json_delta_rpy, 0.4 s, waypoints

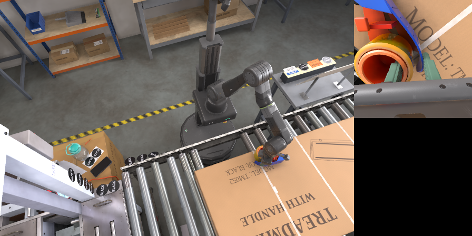R 564 102 914, 0 0 -100, 85 -53 0, 34. Base. Camera 875 -416 2158, -51 7 -86, 24 97 -6

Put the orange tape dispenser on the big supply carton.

{"arm": {"position": {"x": -3.0, "y": -0.4, "z": 14.0}, "rotation": {"roll": 0.0, "pitch": 0.1, "yaw": 0.0}, "grip": 0.00}}
